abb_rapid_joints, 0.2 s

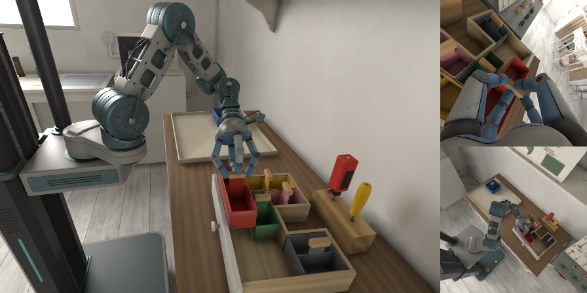R joints 45 -72 31 118 63 44 172, 474 -226 171, -9 -76 -64, -99 12 0, 43, tips 0 -28 158, 14 0 153, 0 33 159, -12 0 152. Torso joints 572. Base. Camera 267 -742 562, 25 84 -49, 97 -26 5
MoveAbsJ [44.7,-71.9,30.6,117.7,62.8,44.4,172.4], vmax, fine, tool0;
g_MoveTo 42.6;
Set_thumb [0.0,-28.3,157.9];
Set_index [13.9,0.0,153.2];
Set_middle [0.0,33.3,158.6];
Set_ring [-12.0,0.0,152.1];
Set_torso [571.7];
Set_base [0.0,0.0,0.0];

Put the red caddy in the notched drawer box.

MoveAbsJ [47.4,-75.0,32.3,115.9,63.0,44.8,172.5], vmax, fine, tool0;
g_MoveTo 27.8;
Set_thumb [0.0,8.7,134.0];
Set_index [-8.2,2.0,140.1];
Set_middle [2.0,-19.8,117.6];
Set_ring [0.7,2.0,146.9];
